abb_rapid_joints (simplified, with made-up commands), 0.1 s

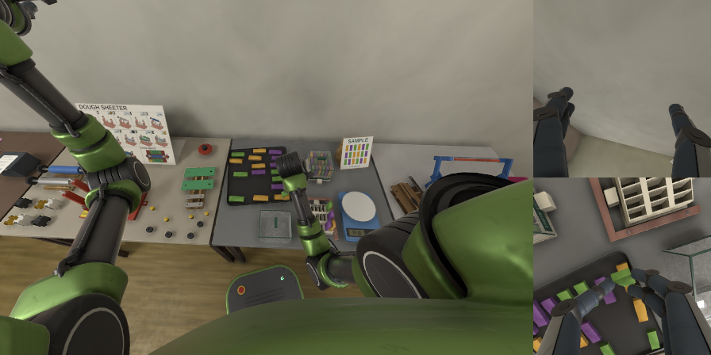R joints -9 0 126 -24 -97 -154, 457 -211 101, -10 -4 -99, -87 48 7, 19, tips 0 -19 145, 12 20 147, -12 14 145. L joints 11 63 114 -4 -110 -7, 714 346 728, 94 17 28, 26 16 -95, 126, tips 0 75 145, 12 -74 147, -12 -74 147. Torso joints 589. Base. Head -14 57. Camera 102 -16 781, 53 -13 -84, -24 -97 0
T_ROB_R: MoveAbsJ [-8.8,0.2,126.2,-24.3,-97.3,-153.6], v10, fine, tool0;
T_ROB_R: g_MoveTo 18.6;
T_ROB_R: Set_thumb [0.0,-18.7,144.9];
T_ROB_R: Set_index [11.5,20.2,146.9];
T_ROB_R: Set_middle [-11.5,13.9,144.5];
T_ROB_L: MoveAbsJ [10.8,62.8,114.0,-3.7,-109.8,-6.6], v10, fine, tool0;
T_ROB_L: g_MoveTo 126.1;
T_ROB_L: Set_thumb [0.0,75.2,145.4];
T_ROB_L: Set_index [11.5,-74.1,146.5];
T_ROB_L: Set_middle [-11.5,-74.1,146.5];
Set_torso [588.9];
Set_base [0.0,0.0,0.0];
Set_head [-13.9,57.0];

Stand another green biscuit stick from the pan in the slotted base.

T_ROB_R: MoveAbsJ [-11.4,-7.4,132.7,-38.2,-99.3,-161.2], v600, fine, tool0;
T_ROB_R: g_MoveTo 3.8;
T_ROB_R: Set_thumb [0.0,-13.7,143.3];
T_ROB_R: Set_index [11.5,12.0,144.8];
T_ROB_R: Set_middle [-11.5,13.6,144.4];
Set_base [-0.3,-0.1,0.0];
Set_head [-13.7,56.9];
